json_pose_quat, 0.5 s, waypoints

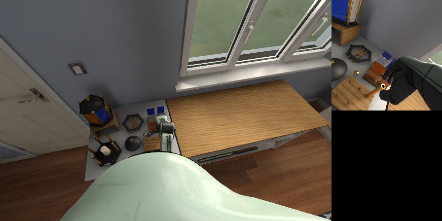R 542 -51 928, 1 0 -100, 100 4 1, 31, tips 19 31 149, 31 81 150, 8 81 150, -13 48 80. Base. Camera 101 -13 1787, 56 -10 -82, -18 -98 0
{"arm": {"position": [0.542, -0.051, 0.928], "rotation": [0.002, 0.693, 0.721, 0.002], "gripper": 0.031, "thumb": [0.019, 0.031, 0.149], "index": [0.031, 0.081, 0.150], "middle": [0.008, 0.081, 0.150], "ring": [-0.013, 0.048, 0.080]}, "base": [0.000, 0.000, 0.000]}

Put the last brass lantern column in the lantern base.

{"arm": {"position": [0.542, -0.051, 0.902], "thumb": [0.019, 0.030, 0.149], "index": [0.031, 0.080, 0.150]}}
